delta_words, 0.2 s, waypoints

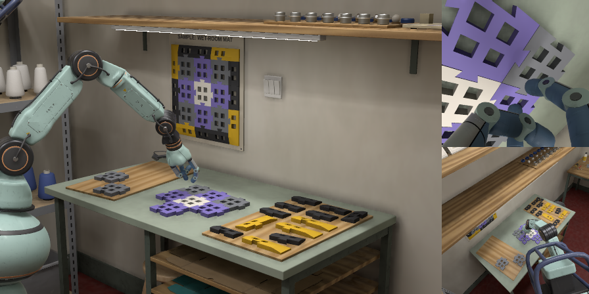R -127 676 2337, 27 92 30, 65 -40 64, 31, tips 0 28 103, 19 10 147, -18 10 147. Base. Camera 749, 0 23 97, 100 0 0

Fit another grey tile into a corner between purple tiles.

R left 42 up 4 away 30 tipnear 1 ccw 2 tipleft 1 open 1t500500499i501500500m500500500 B500500500
